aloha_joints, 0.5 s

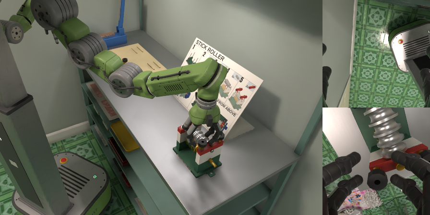R joints 90 43 12 64 107 162 69, 84 -758 161, 0 0 -100, 63 -78 0, 39, tips 18 -28 146, 18 28 147, -18 28 146, -18 -28 147. L joints 10 -39 96 60 73 -163 130, 418 256 161, 0 0 -100, -38 -92 0, 126, tips 18 74 147, 18 -74 147, -18 -74 147, -18 74 147. Torso joints 708. Base. Camera -535 -936 809, 68 36 -63, 48 -88 2
[0.178, -0.675, 1.674, 1.054, 1.273, -2.837, 2.274, 1.00, 0.018, 0.074, 0.147, 0.018, -0.074, 0.147, -0.018, -0.074, 0.147, -0.018, 0.074, 0.147, 1.567, 0.747, 0.202, 1.111, 1.875, 2.834, 1.196, 0.31, 0.018, -0.028, 0.146, 0.018, 0.028, 0.147, -0.018, 0.028, 0.146, -0.018, -0.028, 0.147, 0.708, 0.000, 0.000, 0.000]

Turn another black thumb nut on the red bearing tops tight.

[0.177, -0.675, 1.675, 1.054, 1.273, -2.837, 2.274, 1.00, 0.018, 0.074, 0.147, 0.018, -0.074, 0.147, -0.018, -0.074, 0.147, -0.018, 0.074, 0.147, 1.600, 0.614, 0.484, 0.925, 1.977, 2.725, 0.139, 0.31, 0.018, -0.028, 0.146, 0.018, 0.028, 0.147, -0.018, 0.029, 0.147, -0.018, -0.028, 0.147, 0.708, 0.000, 0.000, 0.000]
